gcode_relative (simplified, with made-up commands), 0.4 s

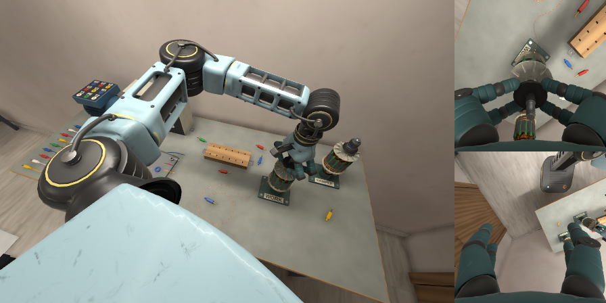R 273 -388 589, 0 0 -100, 0 100 0, 112, tips 19 -66 131, 19 66 131, -19 66 131, -19 -66 131. L 435 88 194, 0 0 -100, 44 90 0, 25, tips 19 21 109, 19 -20 109, -19 -21 109, -19 21 109. Base. Head 42 54. Camera 107 48 644, 43 39 -81, 67 -74 0

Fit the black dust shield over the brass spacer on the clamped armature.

T2 G91 G1 X0.5 Y0.1 Z-9.6 A0.0 B0.0 C0.0 S10.4
